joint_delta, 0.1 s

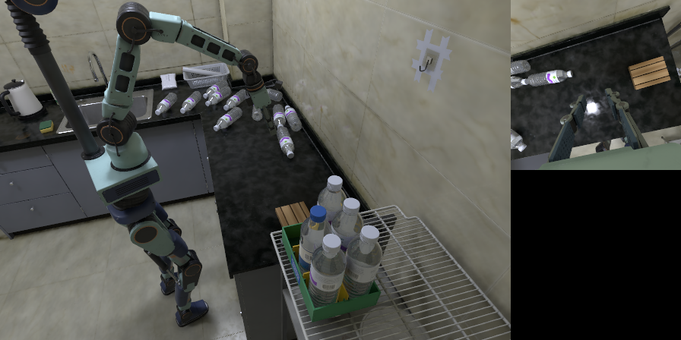R joints 35 22 16 102 -8 41 6, 541 -205 302, 26 -9 -96, -37 -93 -1, 45. Torso joints 436. Base. Camera -54 -1030 941, 40 65 -65, 82 -57 -6

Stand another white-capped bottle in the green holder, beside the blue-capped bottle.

R459508511522489500510500 B500500500
